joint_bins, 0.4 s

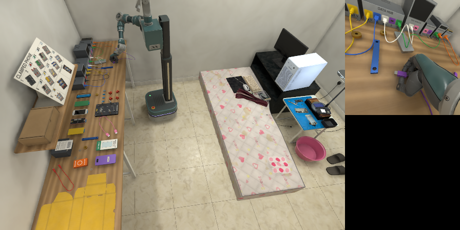R joints 80 53 -124 123 -163 71 -41, 460 -177 -5, 15 20 -97, 81 -58 0, 6, tips 17 31 106, 18 60 108, 6 44 74, -10 40 66, -22 39 59. Torso joints 699. Base. Camera 262 1647 1305, -15 -58 -80, -97 26 -1

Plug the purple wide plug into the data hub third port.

128 128 128 128 128 128 128 0 129 136 124 130 121 124 128 128 125 128 128 125 128 128 126 128 128 128 128
